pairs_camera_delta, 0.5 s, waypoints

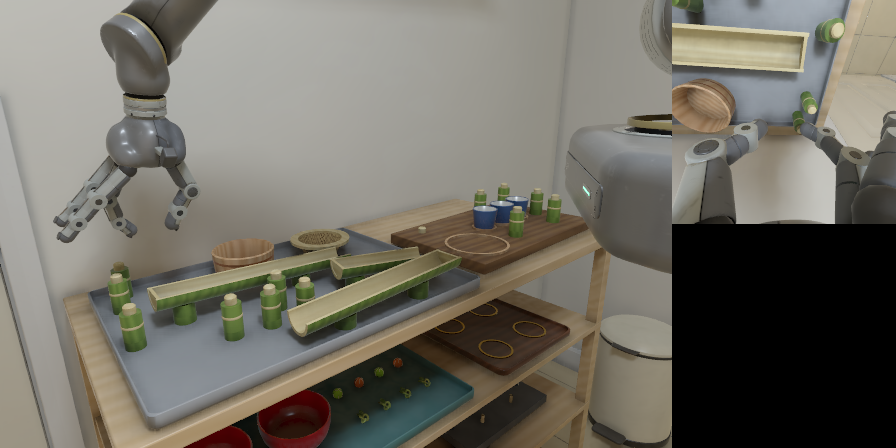R -306 -5 745, -12 90 41, -80 15 -57, 44, tips 0 -35 175, 30 125 157, 0 32 178, -30 122 160. Base. Camera 355, -4 -96 -29

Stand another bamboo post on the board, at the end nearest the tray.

position x=-61 y=+53 z=-7 rotation rx=+0.1 ry=-0.3 rz=+0.4 grip=+1 thumb thumb_x=+0 thumb_y=+0 thumb_z=+0 index index_x=+0 index_y=+0 index_z=+0 middle middle_x=+0 middle_y=+0 middle_z=+0 ring ring_x=+0 ring_y=+4 ring_z=-4 | base forward=+0 left=+0 turn_left=+0.0
